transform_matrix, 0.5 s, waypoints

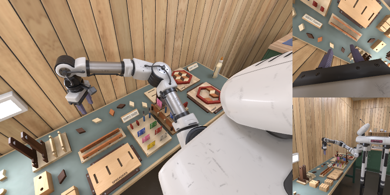R 712 243 309, 0 0 -100, -70 71 0, 54. Base. Camera 187 244 809, 58 -38 -72, -57 -82 -4
matrix: -0.713 -0.701 0.000 0.712 -0.701 0.713 0.002 0.243 -0.002 0.001 -1.000 0.309; gripper: 0.054
base: 0.000 0.000 0.000

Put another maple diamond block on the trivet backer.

matrix: -0.723 -0.691 -0.001 0.711 -0.691 0.723 0.002 0.243 -0.001 0.002 -1.000 0.310
base: 0.001 0.010 0.000
